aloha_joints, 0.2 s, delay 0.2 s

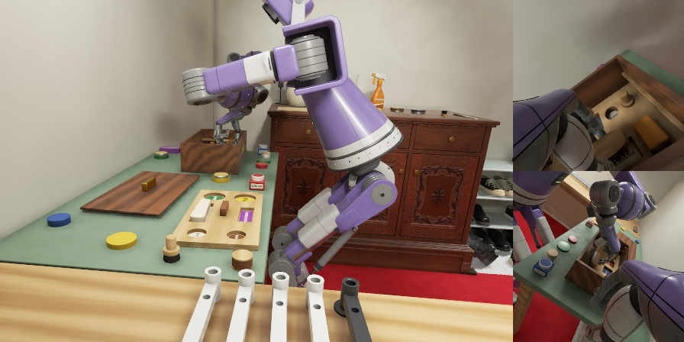R joints 125 94 -92 104 126 -85 -81, 360 -377 932, 0 0 -100, 0 100 0, 26, tips 15 26 124, 24 67 126, 6 67 125, -10 40 66. L joints 106 -3 -102 120 41 -110 122, 341 -116 823, 0 0 -100, -100 -4 0, 28, tips 14 -17 125, 21 -61 126, 3 -60 125, -10 -40 66. Torso joints 359. Base. Camera 123 1139 1072, 8 -96 -27, -100 -9 4
[1.858, -0.053, -1.774, 2.090, 0.714, -1.915, 2.127, 0.30, 0.014, -0.017, 0.125, 0.021, -0.061, 0.126, 0.003, -0.060, 0.125, -0.010, -0.040, 0.066, 2.175, 1.636, -1.605, 1.822, 2.207, -1.479, -1.411, 0.27, 0.015, 0.026, 0.124, 0.024, 0.067, 0.126, 0.006, 0.067, 0.125, -0.010, 0.040, 0.066, 0.359, 0.000, 0.000, 0.000]

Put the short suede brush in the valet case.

[1.815, -0.036, -1.783, 2.114, 0.630, -1.906, 2.079, 0.14, 0.014, -0.022, 0.124, 0.021, -0.059, 0.126, 0.003, -0.056, 0.124, -0.010, -0.040, 0.066, 2.173, 1.635, -1.607, 1.821, 2.207, -1.477, -1.413, 0.27, 0.015, 0.026, 0.124, 0.024, 0.067, 0.126, 0.006, 0.067, 0.125, -0.010, 0.040, 0.065, 0.360, 0.000, 0.000, 0.000]
